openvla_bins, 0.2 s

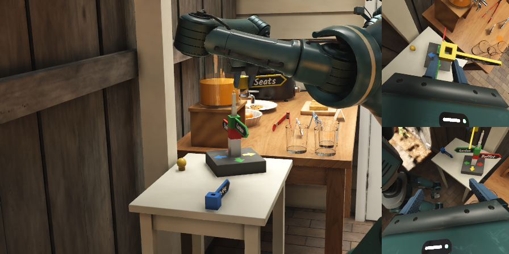R 495 -210 1583, -62 73 -29, -58 -18 80, 110. L 157 -134 1538, -9 61 79, 98 -9 18, 33. Base. Camera 529, -3 -97 -24

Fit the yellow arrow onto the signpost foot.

128 128 128 128 128 128 255 120 125 144 128 126 128 0 128 128 128
